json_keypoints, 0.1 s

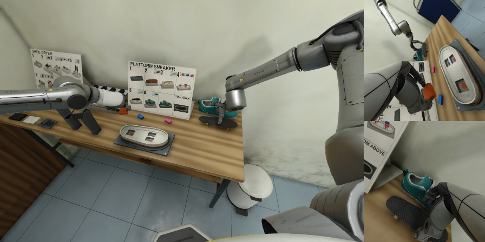R 645 -356 63, 4 9 -100, 91 -43 0, 77, tips 11 4 134, 25 98 135, 7 98 135, -11 98 131. L 691 143 175, 49 -6 -87, 10 99 -1, 22, tips 14 -24 134, 16 -74 135, 7 -48 67, -11 -47 60. Base. Camera 134 -19 632, 67 -16 -73, -23 -97 0
{"right": {"points": [640.2, -366.3, 182.9, 600.7, -335.3, 63.6, 688.7, -376.6, 63.3], "thumb": [11.0, 4.3, 134.1], "index": [24.9, 97.7, 135.3], "middle": [6.8, 97.9, 135.3], "ring": [-11.3, 97.9, 131.0]}, "left": {"points": [632.4, 150.6, 279.2, 693.5, 164.0, 174.7, 689.3, 122.7, 175.2], "thumb": [14.2, -23.7, 134.0], "index": [16.1, -74.4, 135.2], "middle": [6.9, -48.5, 67.4], "ring": [-10.8, -47.0, 60.2]}, "base": [0.0, 0.0, 0.000]}

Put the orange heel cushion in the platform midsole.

{"right": {"points": [640.4, -366.1, 182.9, 601.0, -335.1, 63.5, 688.8, -376.3, 63.3], "thumb": [10.8, 3.7, 133.7], "index": [24.9, 97.8, 135.3], "middle": [6.8, 98.0, 135.2], "ring": [-11.4, 97.8, 131.0]}, "left": {"points": [621.7, 159.0, 274.0, 681.1, 154.8, 169.0, 674.1, 129.2, 169.4], "thumb": [15.1, -37.6, 131.2], "index": [18.2, -61.7, 132.4], "middle": [6.9, -48.5, 67.8], "ring": [-10.8, -46.4, 60.3]}, "base": [0.0, -0.1, 0.000]}
